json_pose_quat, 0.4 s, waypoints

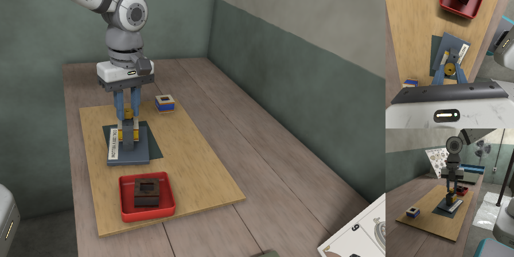R 422 255 952, 0 0 -100, -88 -47 0, 26. Camera 438 -328 1305, 20 81 -56, 98 -17 10
{"arm": {"position": [0.422, 0.255, 0.952], "rotation": [0.001, 0.856, -0.517, 0.003], "gripper": 0.026}}

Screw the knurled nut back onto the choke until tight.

{"arm": {"position": [0.422, 0.256, 0.951], "rotation": [-0.003, 0.543, -0.840, 0.002], "gripper": 0.022}}
